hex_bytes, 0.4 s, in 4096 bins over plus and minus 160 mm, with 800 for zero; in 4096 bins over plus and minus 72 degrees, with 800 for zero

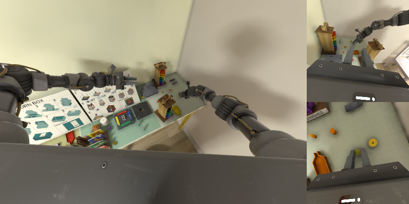R 261 774 575, -18 83 53, 94 0 34, 19. L -118 490 471, 94 28 22, 23 -1 -97, 25. Base. Camera 799, 0 85 53, 100 0 0

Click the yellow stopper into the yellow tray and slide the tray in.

80F7F27C6800800800FFF800800800800800800C6C800800800
